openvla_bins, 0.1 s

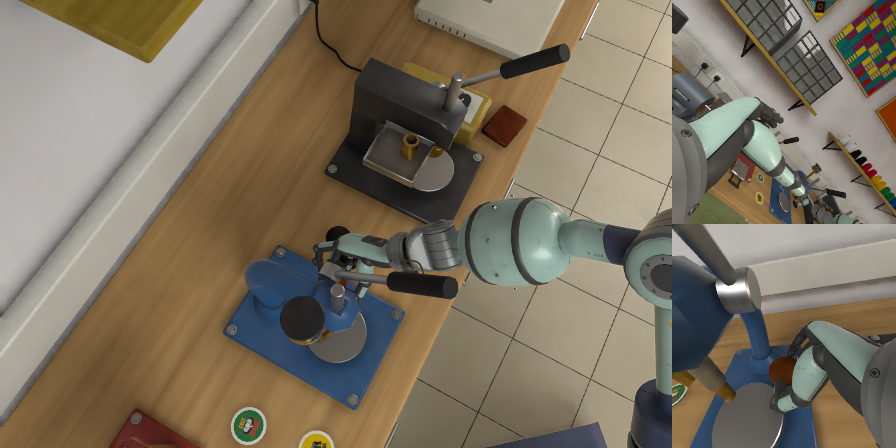R -9 106 935, -48 71 52, -71 -66 24, 28, tips 16 17 107, 16 77 108, 6 45 63, -11 44 55. L 103 629 309, -1 -91 42, 100 2 8, 96, tips 15 12 123, 21 -106 124, 4 -106 125, -13 -107 122. Camera 991, 1 -37 -93

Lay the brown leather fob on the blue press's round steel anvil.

129 143 127 131 126 117 35 128 128 128 128 128 128 128 128 128 128 128 128 128 128 128 128 128 128 255 128 128 128 128 128 128 128 128 128 128 128 128
